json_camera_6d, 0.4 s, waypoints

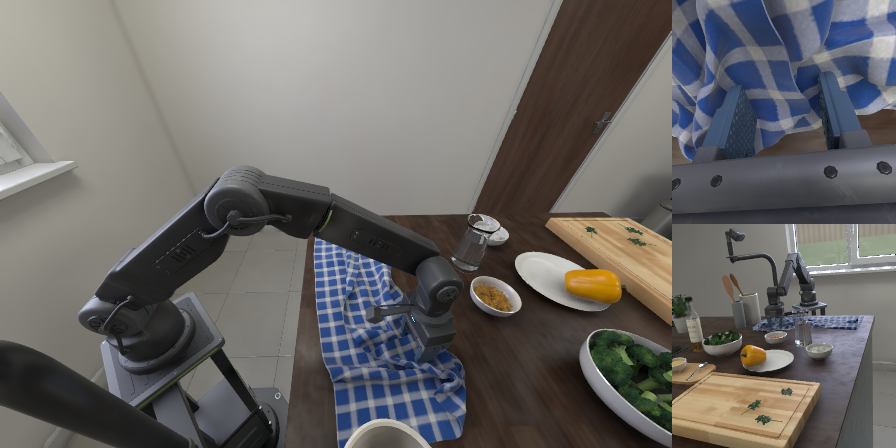R 170 243 469, 1 82 57, -20 -55 81, 52. Camera 492, 0 -81 -59
{"arm": {"position": [0.170, 0.243, 0.469], "rotation": [-0.980, 0.121, -0.159, -0.200, -0.554, 0.809], "gripper": 0.052}}

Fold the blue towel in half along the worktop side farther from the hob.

{"arm": {"position": [0.170, 0.244, 0.470], "rotation": [-0.980, 0.121, -0.159, -0.200, -0.552, 0.810], "gripper": 0.044}}
